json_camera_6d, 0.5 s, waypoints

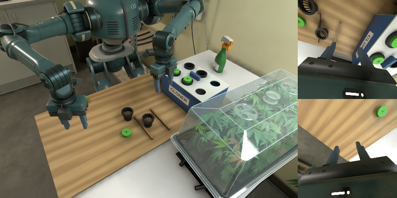R -257 92 653, -1 73 68, 100 -3 4, 52. L 67 -58 811, 7 76 65, 73 -48 48, 69. Base. Camera 681, 1 -73 -68
{"right": {"position": [-0.257, 0.092, 0.653], "rotation": [-0.051, -0.683, 0.728, 0.999, -0.030, 0.041], "gripper": 0.052}, "left": {"position": [0.067, -0.058, 0.811], "rotation": [-0.679, -0.442, 0.587, 0.731, -0.482, 0.483], "gripper": 0.069}, "base": [0.000, 0.000, 0.000]}

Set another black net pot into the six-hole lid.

{"right": {"position": [-0.257, 0.092, 0.653], "rotation": [-0.050, -0.684, 0.728, 0.999, -0.031, 0.040], "gripper": 0.052}, "left": {"position": [-0.006, 0.052, 0.786], "rotation": [-0.527, -0.359, 0.770, 0.835, -0.387, 0.391], "gripper": 0.069}, "base": [0.000, 0.000, 0.000]}
